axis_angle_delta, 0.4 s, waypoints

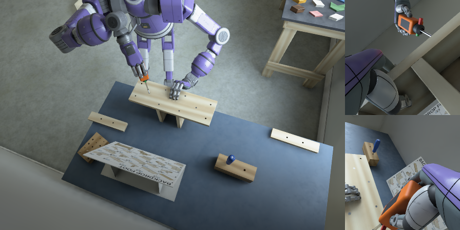R 444 83 383, 3 6 -100, 86 50 5, 35, tips 18 24 124, 22 74 126, 2 73 126, -12 60 120. L 464 210 173, 97 -25 -2, 2 15 -99, 12, tips 15 -32 124, 21 -60 125, 3 -58 125, -13 -56 121. Base. Camera 1008 358 1194, -40 -12 -91, -13 99 -8

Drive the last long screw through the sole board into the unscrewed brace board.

right position: 0.0 0.0 -1.1; gripper: 2.0; thumb: 0.4 4.9 -2.6; index: -0.2 -3.7 -1.5; middle: 0.2 -2.2 -0.8; ring: 0.1 0.6 0.2
left position: 0.0 0.0 0.1; rotation: 0.38 -0.93 0.00 0.3; gripper: 0.0; thumb: 0.2 -5.1 -3.3; index: -0.2 2.7 -1.4; middle: 0.2 1.5 -0.9; ring: 0.1 0.6 -0.3
